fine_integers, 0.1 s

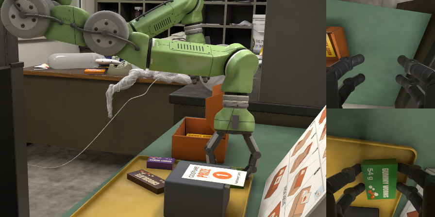R 615 -83 25, 2 -18 -98, 99 11 0, 53, tips 19 -36 146, 18 33 146, -18 34 147, -18 -35 147. L 465 369 176, 21 0 -98, -2 100 0, 53, tips 18 34 147, 18 -34 147, -18 -35 146, -18 35 146. Base. Camera 669 -995 369, -23 95 -22, 97 24 3
61476,-8337,2496,19978,22427,-1817,5321,1855,-3588,14640,1842,3333,14647,-1842,3416,14665,-1842,-3480,14651,46540,36948,17627,-350,29346,27,5252,1818,3443,14671,1842,-3409,14652,-1842,-3459,14646,-1842,3455,14641,0,0,0

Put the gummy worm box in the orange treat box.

61423,-8397,2413,19973,22434,-1806,3833,1855,-3588,14741,1842,3233,14647,-1842,3316,14665,-1842,-3380,14651,46523,36947,17634,-350,29348,40,5307,1818,3438,14675,1842,-3419,14645,-1842,-3470,14639,-1842,3466,14635,6,-9,-1
